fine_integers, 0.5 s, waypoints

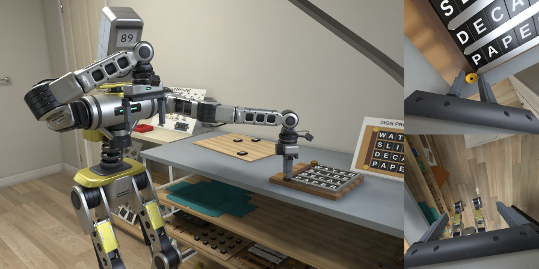R 386 -120 307, 0 0 -100, 0 -100 0, 110. L 578 370 51, 0 0 -100, 70 -71 0, 32. Base. Camera 1221 -723 519, -69 69 -24, 71 70 -4
38562,-11976,30678,-31411,21,0,11000,57765,36965,5141,-29006,-11958,12,3176,0,0,0

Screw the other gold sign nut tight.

38550,-12002,30689,-31411,20,-1,11000,57794,36943,5215,-17651,-25975,-12,3176,26,1,0
